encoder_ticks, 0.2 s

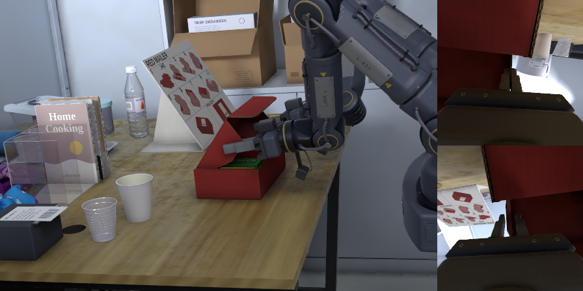R joints 9 50 33 131 21 -86 -43, 527 -101 866, 98 -3 -18, 4 100 4, 22. L joints -13 44 7 129 23 -78 -25, 539 105 868, 99 3 -16, -4 100 -3, 2. Torso joints 387. Base. Camera 21 1565 1296, 34 -90 -26, -94 -32 -10
2154,2619,2425,3540,2282,1072,1562,22,1904,2554,2122,3517,2313,1162,1761,2,387,0,0,2048

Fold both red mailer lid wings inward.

2136,2606,2444,3609,2315,1007,1579,22,1905,2552,2123,3514,2318,1178,1757,3,386,0,0,2048
